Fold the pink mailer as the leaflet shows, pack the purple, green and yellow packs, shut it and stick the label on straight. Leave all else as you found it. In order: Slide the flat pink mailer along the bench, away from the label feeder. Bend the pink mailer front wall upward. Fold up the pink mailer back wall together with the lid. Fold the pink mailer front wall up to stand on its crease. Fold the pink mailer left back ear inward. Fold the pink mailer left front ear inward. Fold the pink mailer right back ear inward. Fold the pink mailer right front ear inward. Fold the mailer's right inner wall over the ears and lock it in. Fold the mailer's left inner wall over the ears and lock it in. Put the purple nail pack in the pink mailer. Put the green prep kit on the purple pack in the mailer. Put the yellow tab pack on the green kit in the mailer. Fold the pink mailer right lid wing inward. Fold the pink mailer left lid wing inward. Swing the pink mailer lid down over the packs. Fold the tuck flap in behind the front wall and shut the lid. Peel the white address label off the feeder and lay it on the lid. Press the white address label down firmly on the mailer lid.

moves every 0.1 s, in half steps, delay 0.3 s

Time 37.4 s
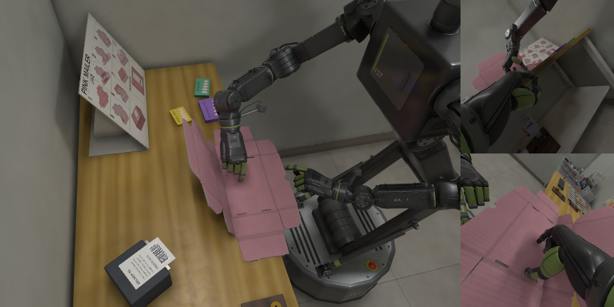C550 R517728420500600500518500402043t516506624i515584626m506544573r490540565l479539558e558683498 L567747421436571530564571470000t532422595i529390622m505460564r490462558l478463554e676698378

Rt499500500i499509500m500500497r500500497l500500498 L458494486
Rt499499500i499508500m500500497r500501498l500501498 L460478485499502498500
Rt499499500i499505500m500500499l500501500 L476460490497502493500
Rt500499500i500504500m500500501r499501501l500500501 L485442494496502489500
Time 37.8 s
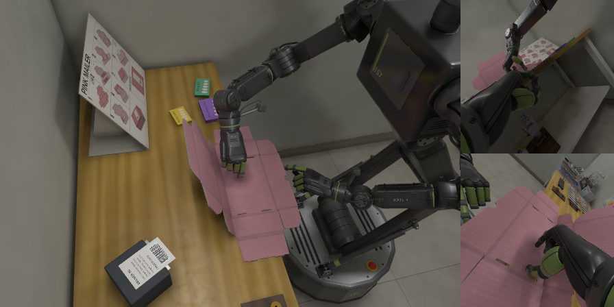C550 R517728420499600500518500402032t516512624i516575625m506544569r490540562l479540555e558683498 L565747421436571530564571470000t532422595i529390622m505460564r490462558l478463554e675699377

Rt500499500m500500503r499500502l500499502 L485432494493500486500i499498499
Rt500499501i500503501m500500503r500500502l500499502 L477434495492498482500
Rm500500503r500500502 L467442492492498480500i499496498
Rr500500502l501500502 L459454491492500480500i499495498
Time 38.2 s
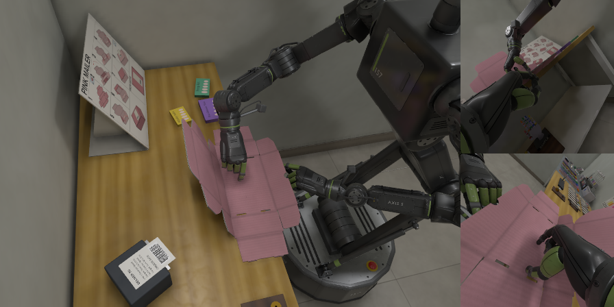C550 R517728420499600500518500402038t515510624i515582625m506544567r490541560l479541554e558683498 L559740419440574529567567468000t532422595i530393623m505460564r490462558l478463554e669700363

Rt500499500i500503500m500500502 L453462491492500480500i499493497
L446474492492500482500i498492497
Rr500500501 L445486491492500482500i498491497e406488478
Rm500500501 L451496491495498487500i498488497e431490488
